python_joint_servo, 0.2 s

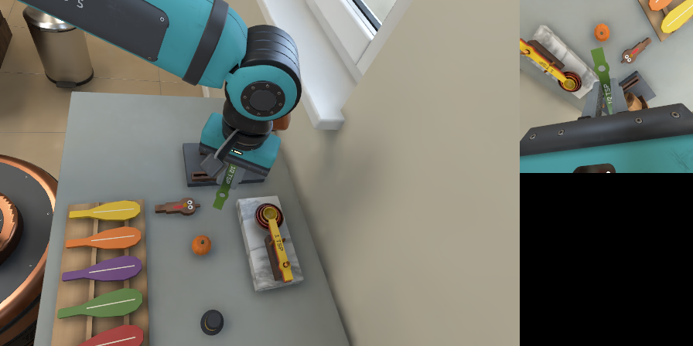R joints 8 3 103 0 75 -77, 671 -88 905, 0 1 -100, -93 37 0, 15. Camera 577 -365 1322, 29 55 -78, 96 -12 27
arm.servo_j([0.145, 0.047, 1.789, 0.005, 1.303, -1.337])
arm.gripper.move(0.015)

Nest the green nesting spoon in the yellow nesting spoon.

arm.servo_j([0.198, 0.143, 1.677, 0.004, 1.322, -1.607])
arm.gripper.move(0.000)
